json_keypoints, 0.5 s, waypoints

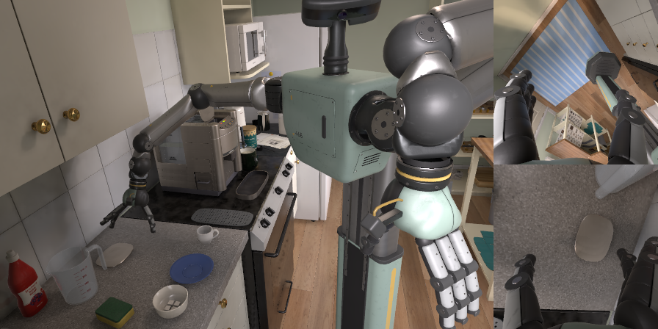R 609 -445 113, 34 16 -93, 89 -38 27, 126, tips 0 -75 145, 23 101 130, 0 73 146, -23 103 129. L 315 464 443, 0 0 -100, 0 -100 0, 126, tips 0 76 145, 23 -74 147, 0 -74 147, -23 -74 147. Base. Camera 654 698 790, -39 -83 -41, -89 45 -9
{"right": {"points": [568.1, -464.4, 223.7, 544.4, -418.0, 93.2, 674.1, -473.0, 131.9], "thumb": [0.0, -74.9, 144.8], "index": [23.0, 101.4, 130.3], "middle": [0.0, 73.2, 146.4], "ring": [-23.0, 102.7, 129.0]}, "left": {"points": [314.5, 463.8, 562.8, 314.8, 391.0, 442.6, 314.7, 537.1, 442.9], "thumb": [0.0, 75.7, 144.9], "index": [23.0, -74.1, 146.5], "middle": [0.0, -74.1, 146.5], "ring": [-23.0, -74.1, 146.5]}, "base": [0.0, 0.0, 0.000]}

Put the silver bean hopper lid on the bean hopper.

{"right": {"points": [649.7, -510.2, 203.8, 630.3, -426.3, 92.8, 735.0, -528.2, 93.7], "thumb": [0.0, -74.3, 144.5], "index": [23.0, 103.1, 129.4], "middle": [0.0, 74.2, 146.3], "ring": [-23.0, 101.8, 129.6]}, "left": {"points": [317.8, 465.7, 561.5, 317.6, 392.6, 441.6, 317.6, 538.7, 441.5]}, "base": [0.1, 0.0, -0.001]}
